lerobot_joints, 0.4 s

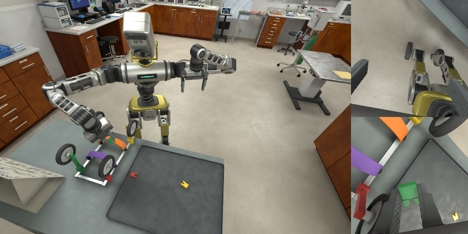R joints 96 55 -89 94 -66 91 16, 436 -223 249, -17 30 -94, -39 85 35, 23. L joints 117 65 -73 128 -53 113 -107, 267 240 388, 0 0 -100, 0 -100 0, 110. Torso joints 477. Base. Camera 1003 -51 883, -71 19 -67, 22 97 5
{"right_j1.pos": 95.6, "right_j2.pos": 54.7, "right_j3.pos": -89.4, "right_j4.pos": 94.1, "right_j5.pos": -66.3, "right_j6.pos": 91.1, "right_j7.pos": 15.6, "right_grip.pos": 21, "left_j1.pos": 116.7, "left_j2.pos": 64.9, "left_j3.pos": -72.6, "left_j4.pos": 128.0, "left_j5.pos": -52.9, "left_j6.pos": 113.4, "left_j7.pos": -107.0, "left_grip.pos": 100, "t1.pos": 477.2, "forward.pos": 0.0, "left.pos": 0.0, "turn_left.pos": 0.0}

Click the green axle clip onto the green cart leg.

{"right_j1.pos": 95.4, "right_j2.pos": 63.3, "right_j3.pos": -89.1, "right_j4.pos": 88.7, "right_j5.pos": -55.2, "right_j6.pos": 96.1, "right_j7.pos": 35.7, "right_grip.pos": 0, "left_j1.pos": 116.7, "left_j2.pos": 64.8, "left_j3.pos": -72.6, "left_j4.pos": 128.0, "left_j5.pos": -52.9, "left_j6.pos": 113.4, "left_j7.pos": -106.9, "left_grip.pos": 100, "t1.pos": 477.2, "forward.pos": 0.0, "left.pos": 0.0, "turn_left.pos": 0.0}
